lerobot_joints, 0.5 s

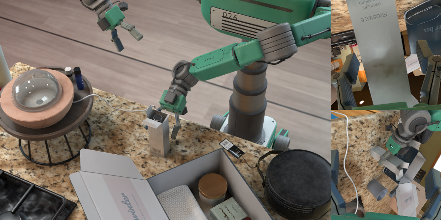R joints 144 75 54 116 -42 -64 46, 423 -308 262, 15 70 -70, 16 68 71, 116. L joints 111 -17 54 85 -135 -73 124, 600 -121 101, 93 -1 -38, 1 100 0, 85. Torso joints 333. Camera 1538 407 1386, -59 -32 -74, -44 90 -3
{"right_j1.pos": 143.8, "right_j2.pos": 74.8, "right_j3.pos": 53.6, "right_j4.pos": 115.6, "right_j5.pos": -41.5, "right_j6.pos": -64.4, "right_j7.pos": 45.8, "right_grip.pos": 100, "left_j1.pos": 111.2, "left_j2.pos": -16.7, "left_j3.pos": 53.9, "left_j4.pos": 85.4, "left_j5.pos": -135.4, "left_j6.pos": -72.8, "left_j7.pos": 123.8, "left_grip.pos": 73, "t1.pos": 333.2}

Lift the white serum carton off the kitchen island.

{"right_j1.pos": 143.7, "right_j2.pos": 74.9, "right_j3.pos": 53.5, "right_j4.pos": 115.6, "right_j5.pos": -41.5, "right_j6.pos": -64.3, "right_j7.pos": 45.7, "right_grip.pos": 100, "left_j1.pos": 109.5, "left_j2.pos": -16.4, "left_j3.pos": 53.6, "left_j4.pos": 83.3, "left_j5.pos": -137.1, "left_j6.pos": -71.6, "left_j7.pos": 123.0, "left_grip.pos": 43, "t1.pos": 334.1}
